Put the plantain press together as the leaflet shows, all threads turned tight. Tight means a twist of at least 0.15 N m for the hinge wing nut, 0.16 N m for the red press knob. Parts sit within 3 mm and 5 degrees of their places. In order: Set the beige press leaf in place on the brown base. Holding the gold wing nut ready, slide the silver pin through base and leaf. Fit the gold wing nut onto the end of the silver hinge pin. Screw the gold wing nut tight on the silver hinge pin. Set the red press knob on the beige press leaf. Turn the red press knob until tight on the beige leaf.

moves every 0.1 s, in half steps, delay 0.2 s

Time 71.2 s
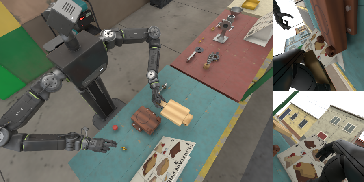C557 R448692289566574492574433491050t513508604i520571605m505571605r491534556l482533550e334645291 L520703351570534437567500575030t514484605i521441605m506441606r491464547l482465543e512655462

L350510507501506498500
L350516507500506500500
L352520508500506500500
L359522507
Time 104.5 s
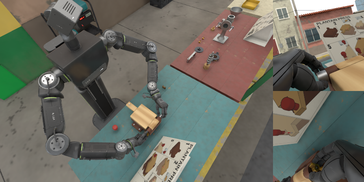C557 R494717310571499571507600494019t512523605i520554605m505556605r491535548l482534544e393661285 L519717337499571430438554556017t513477604i521447605m507447605r491464547l482465543e505678453

R490500493r500500502
R483500485l500500501
R475498479497498496500r500500502l501500501
R470498474493498492500r500500502l501500501
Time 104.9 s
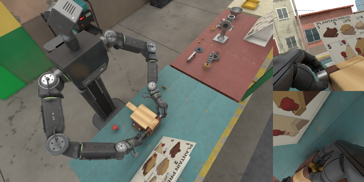C557 R494717309571499571507600494020t512523605i520555605m505555605r491534552l482533547e393661285 L519717337499571430438554556017t513477604i521447605m507447605r491464547l482465543e505678453

R471496482479498479500l500500501
R475494492466498464500r500500502l500500502
R479492501455496451500
R482490505448496446500
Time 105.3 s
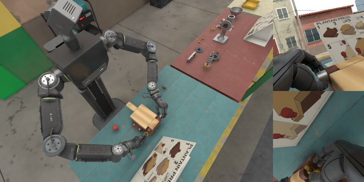C557 R489717306570499571516598486020t512523605i520555605m505555605r492534555l482533549e386662284 L519717337499571430438554556017t513477604i521447605m507447605r491464547l482465543e504678453

R484490506446496443500
R484488506445496444500
R485492504458498458500
R490494502475498474500
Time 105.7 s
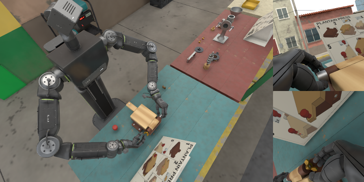C557 R487716307568499573540584464020t512523605i520555605m505555605r492534556l482533550e380665285 L519717337499571430438554556017t513477604i521447605m507447605r491464547l482465543e504678453

R493498501490500489500
R497498501
hold
Lt505469486i497515494
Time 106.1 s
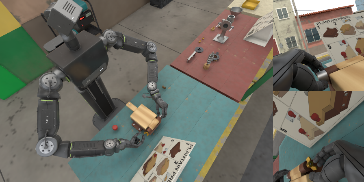C557 R486715307567501574552571452020t512523605i520555605m505555605r492534556l482533550e374671287 L519717337499571430438554556017t513477604i521447605m507447605r491464547l482465543e504678453

Ri500501500
Rt500494501i500508502m499495496
Rt500483502i498520502m499485484
Rt500473500i496528500m499483471
Rt501473498i496525497m500488465
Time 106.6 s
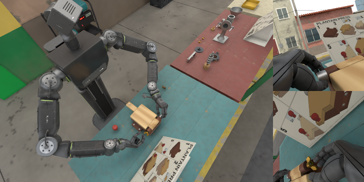C557 R486715307567500574552571452023t512520605i520560607m505552603r492534556l482533550e374671287 L519717337499571430438554556017t514477604i521447605m507447605r491464547l482465543e504678453

Rt501481496i495515496m500496475
Rt500491498i496506498m501500487
Rt500497499m501500495
hold
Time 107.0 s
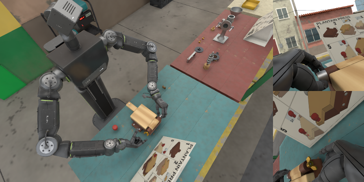C557 R486715307567500574552571452059t513491604i514587605m504537566r492534556l482533550e374671287 L519717337499571430438554556017t514477604i521447605m507447605r491464547l482465543e504678453

R497498501t500505501i500495501
Rt500511501i500490502
R498498504501500498500t500514501i500487501
R500498504t500509502i500490502
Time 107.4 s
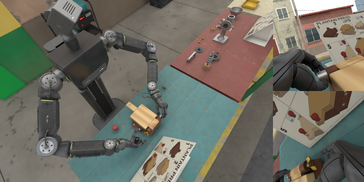C557 R486715307567500574552571452053t513495604i513584605m505537562r492534556l482533550e374671287 L519717337499571430438554556017t514477604i521447605m507447605r491464547l482465543e504678453

Rt499500500i500501500
R500498504t500502499i500498499
R500498504t500499499i500500499
R499498506t500501499i500498499
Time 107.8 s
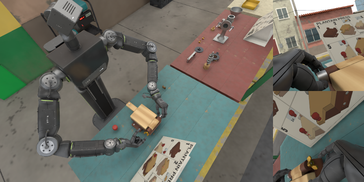C557 R487715308567500574552571453042t513502605i513577606m505537562r492534556l482533550e375672287 L519717337499571430438554556017t514477604i521447605m507447605r491464547l482465543e504678453

R503498508t500510500i500490500m500500499r500500499
R507498512t501527497i502474497m500500497r500500498l500500498
R512498517t500501500i500499500m499500500r500499500l501500500
R515498520t500492500i500509500m500500501r500500501
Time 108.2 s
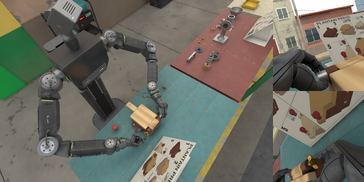C557 R487715309567500574552571453033t513508605i513570605m505537562r492534555l482533550e375672287 L519717337499571430438554556017t514477604i521447605m507447605r491464547l482465543e504678453

R510498520i499515501l500500501
R498500523
R484498523
R476492522
